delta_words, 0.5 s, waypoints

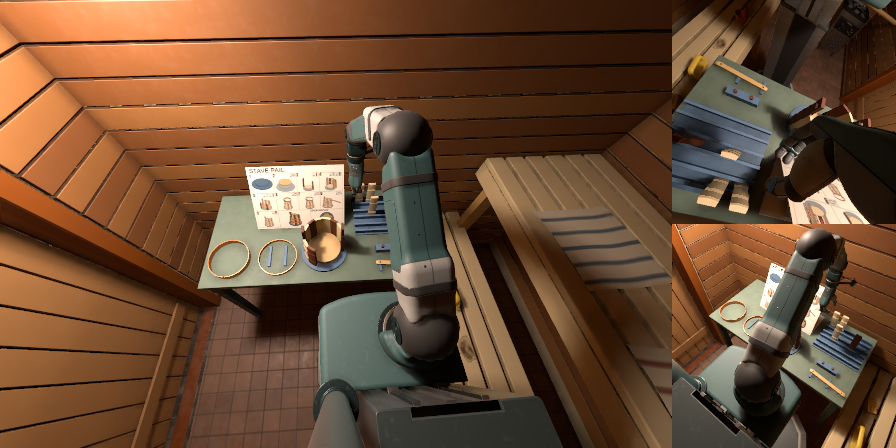R 98 690 628, 21 87 45, -23 49 -84, 29, tips 15 25 125, 24 69 125, 6 69 125. Base. Head -4 58. Camera 1744, 0 85 53, 100 0 0

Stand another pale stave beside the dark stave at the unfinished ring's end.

R right 67 down 47 away 87 tipnear 3 ccw 9 tipleft 3t500500500i500500500m500500500 B500500500
